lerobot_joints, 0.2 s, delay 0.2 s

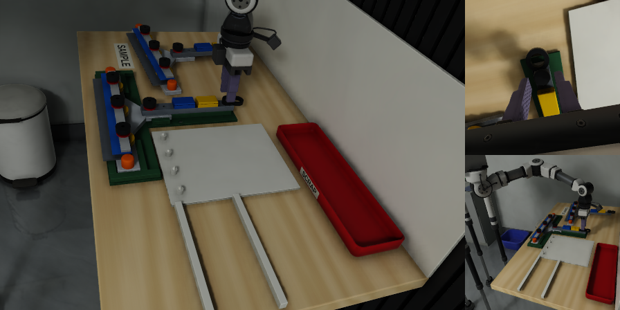R joints -55 99 106 83 78 75 -26, 804 152 57, 0 -1 -100, 2 -100 1, 34. Torso joints 640. Base. Camera 512 -601 536, 31 71 -64, 95 -29 15
{"j1.pos": -55.2, "j2.pos": 99.4, "j3.pos": 105.9, "j4.pos": 83.3, "j5.pos": 77.9, "j6.pos": 75.2, "j7.pos": -26.4, "grip.pos": 31, "t1.pos": 639.9, "forward.pos": 0.0, "left.pos": 0.0, "turn_left.pos": 0.0}

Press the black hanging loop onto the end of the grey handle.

{"j1.pos": -57.3, "j2.pos": 105.9, "j3.pos": 100.8, "j4.pos": 90.0, "j5.pos": 73.2, "j6.pos": 79.3, "j7.pos": -30.9, "grip.pos": 67, "t1.pos": 639.9, "forward.pos": -0.2, "left.pos": -0.1, "turn_left.pos": 0.0}
